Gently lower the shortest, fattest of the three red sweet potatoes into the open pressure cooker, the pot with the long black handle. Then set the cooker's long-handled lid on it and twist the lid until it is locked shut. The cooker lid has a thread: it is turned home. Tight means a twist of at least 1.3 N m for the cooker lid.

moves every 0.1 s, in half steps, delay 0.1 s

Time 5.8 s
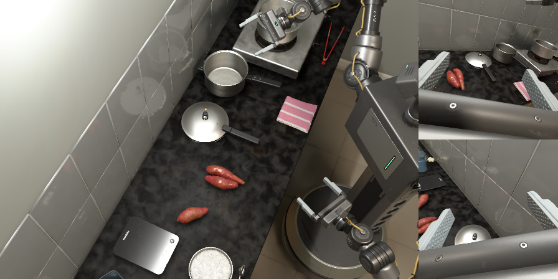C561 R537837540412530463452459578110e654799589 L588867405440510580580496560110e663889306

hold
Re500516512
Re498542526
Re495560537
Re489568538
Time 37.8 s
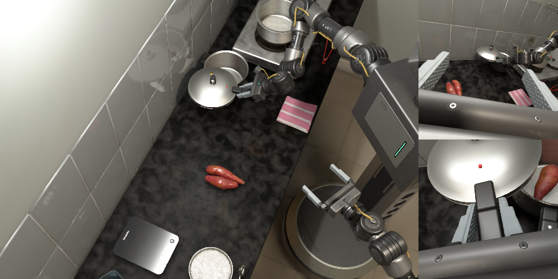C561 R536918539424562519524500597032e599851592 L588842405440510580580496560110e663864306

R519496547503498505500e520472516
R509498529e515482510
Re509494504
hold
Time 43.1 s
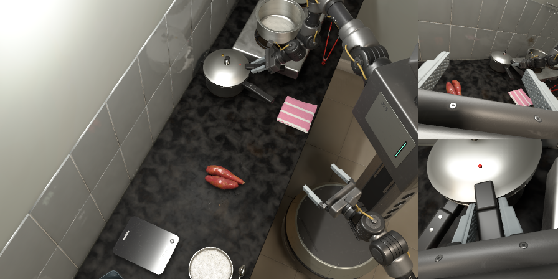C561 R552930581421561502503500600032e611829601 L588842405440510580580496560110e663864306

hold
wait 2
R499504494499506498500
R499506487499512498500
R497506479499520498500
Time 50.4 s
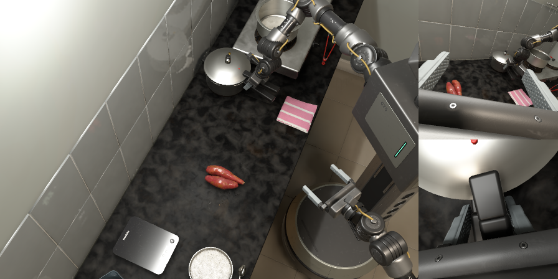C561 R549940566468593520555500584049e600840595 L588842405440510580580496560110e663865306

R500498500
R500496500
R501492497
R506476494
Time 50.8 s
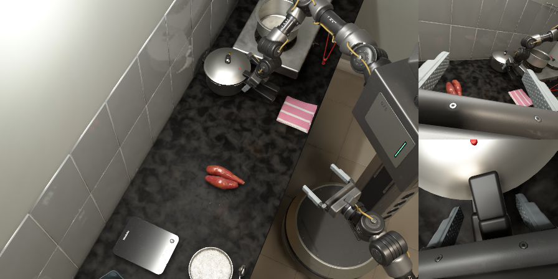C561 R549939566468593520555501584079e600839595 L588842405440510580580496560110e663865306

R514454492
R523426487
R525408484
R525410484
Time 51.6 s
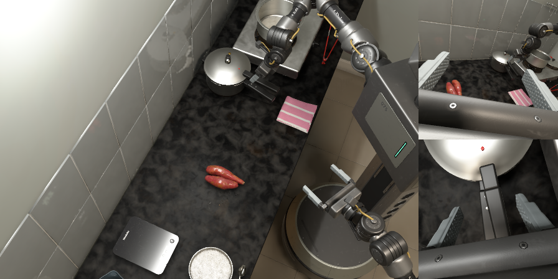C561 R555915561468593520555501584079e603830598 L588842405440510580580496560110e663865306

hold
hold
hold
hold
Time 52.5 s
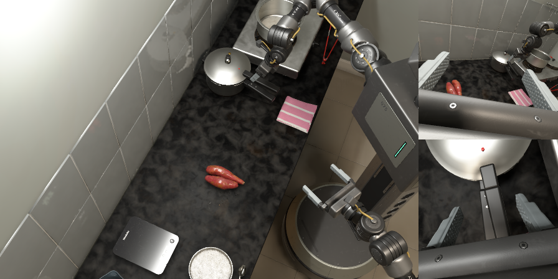C561 R556914561468593520555500584079e603830598 L588842405440510580580496560110e663865306

done
